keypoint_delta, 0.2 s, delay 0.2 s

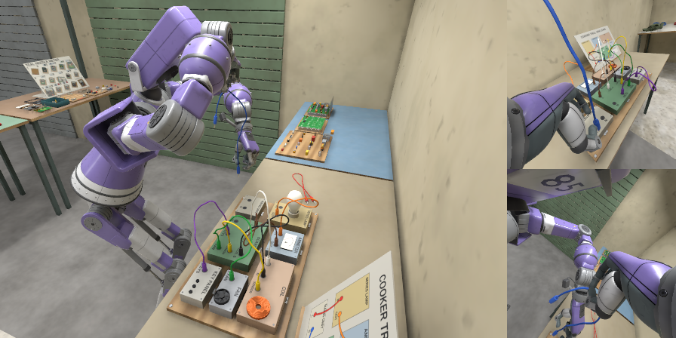R -83 256 935, 2 99 14, 20 -14 97, 0, tips 18 40 107, 19 53 108, 7 45 63, -10 43 57. L -45 539 928, -28 93 -24, -62 2 78, 14, tips 17 -27 106, 17 -67 108, 6 -44 74, -10 -40 66. Base. Camera 694, 0 50 86, 100 -1 0

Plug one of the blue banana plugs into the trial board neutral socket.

R500499500t501506496i501495497m500501500r500500500 L495499497498501502503501495t500500500i500500500r500500499
